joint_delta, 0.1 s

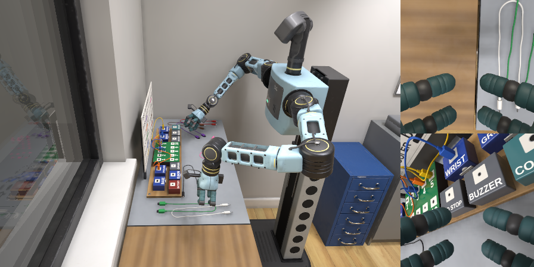R joints 81 81 -123 109 -62 -3 -74, 492 -298 72, 68 43 -60, -17 -70 -70, 26, tips 19 -21 109, 19 21 109, -19 22 109, -19 -21 109. L joints 70 81 -81 111 -101 75 -59, 439 379 137, 12 0 -99, 0 -100 0, 20, tips 19 18 109, 19 -18 109, -19 -18 109, -19 18 109. Torso joints 739. Base. Camera 524 1173 854, -7 -87 -48, -100 6 4

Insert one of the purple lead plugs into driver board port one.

R602488443471458666622499t500500500i500500500m500500500r500500500 L500500500500500500500501t500500500i500500500m500500500r500500500
